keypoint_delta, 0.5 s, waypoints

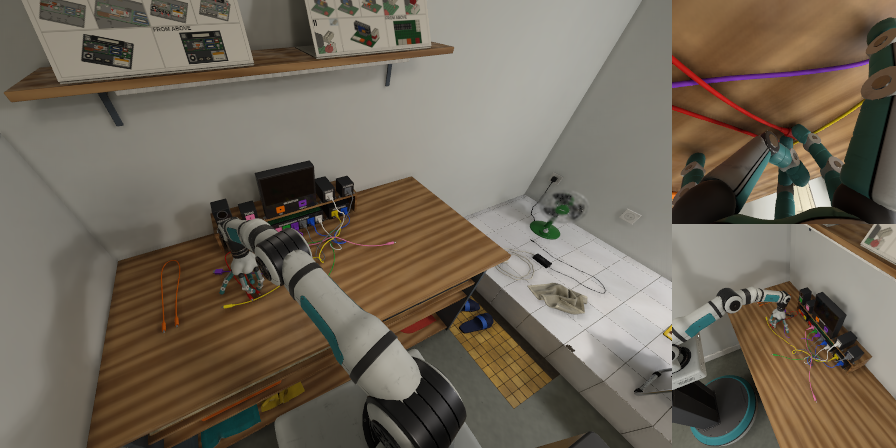R -311 854 568, 16 95 -27, 49 -31 -81, 27, tips 0 28 100, 111 -36 130, 12 13 148, -9 17 146, -110 -35 131. Base. Camera 865, 0 68 73, 100 0 0

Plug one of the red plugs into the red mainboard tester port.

R501499500507495486491506512t500500499i501500499m491497497r512495498l498500498 B500500500
